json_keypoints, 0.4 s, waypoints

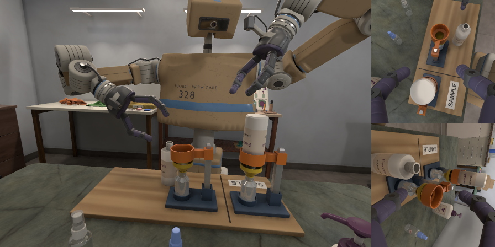R 378 -80 202, -16 83 -54, -2 54 84, 72, tips 0 -45 146, 0 44 146. L 376 140 311, 25 -48 -84, -91 -42 -2, 65, tips 0 41 146, 0 -40 147. Base. Camera 831 123 325, -94 -24 -23, -26 97 3
{"right": {"points": [397.1, -179.6, 266.8, 379.1, -105.0, 163.6, 377.1, -55.2, 241.2], "thumb": [0.0, -44.6, 145.8], "index": [0.0, 44.1, 146.3]}, "left": {"points": [346.1, 198.0, 412.1, 337.3, 122.3, 310.2, 414.2, 158.2, 312.2], "thumb": [0.0, 41.1, 146.0], "index": [0.0, -40.3, 146.7]}, "base": [0.0, 0.0, 0.000]}

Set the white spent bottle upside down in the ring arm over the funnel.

{"right": {"points": [389.0, -219.3, 199.7, 339.8, -127.9, 123.9, 394.4, -91.4, 188.6], "thumb": [0.0, -44.8, 145.8], "index": [0.0, 44.5, 146.3]}, "left": {"points": [346.1, 197.4, 412.2, 337.1, 121.8, 310.1, 414.4, 157.9, 312.2], "thumb": [0.0, 41.2, 146.1], "index": [0.0, -40.7, 146.7]}, "base": [0.6, 0.4, 0.000]}
